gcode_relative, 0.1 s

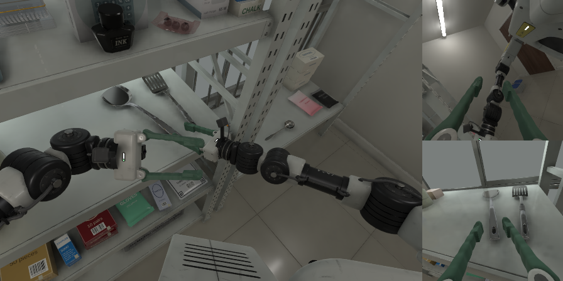R 621 389 44, 43 85 -30, 89 -45 0, 47. L 372 328 276, 7 -99 12, -69 -13 -71, 49. Camera 92 329 699, 62 -5 -78, 12 -98 15

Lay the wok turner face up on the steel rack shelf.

T1 G91 G1 X-10.3 Y-12.6 Z9.0 A1.0 B-0.4 C0.2 S87.1
T2 G91 G1 X-0.1 Y0.4 Z-0.1 A0.0 B0.0 C0.0 S89.1
